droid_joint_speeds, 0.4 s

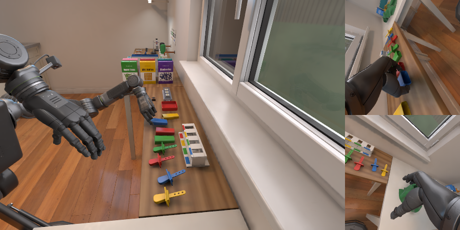R joints 131 12 -82 101 -94 98 -92, 434 47 262, 0 0 -100, 100 0 0, 96, tips 15 -12 123, 21 106 124, 4 106 125, -13 107 122, -28 104 102. L joints 17 59 29 87 89 -92 -85, 447 546 39, 40 15 -90, -38 93 -1, 25, tips 15 -18 124, 15 -73 125, 6 -44 64, -10 -41 57, -22 -41 52. Torso joints 184. Camera 723 -244 539, -17 86 -49, 98 21 2

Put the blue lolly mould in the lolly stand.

[0.00, 0.00, 0.00, 0.00, 0.00, 0.00, 0.00, 0.00, 0.000, 0.000, 0.000, 0.000, 0.000, 0.000, 0.000, 0.000, 0.000, 0.000, 0.000, 0.000, 0.000, 0.000, 0.000, 1.08, 0.28, -1.00, -0.27, 0.09, -0.13, 1.21, 0.89, 0.000, 0.000, 0.000, 0.000, 0.000, 0.000, 0.000, -0.003, -0.001, 0.000, -0.002, -0.002, -0.001, -0.002, -0.002, 0.000]
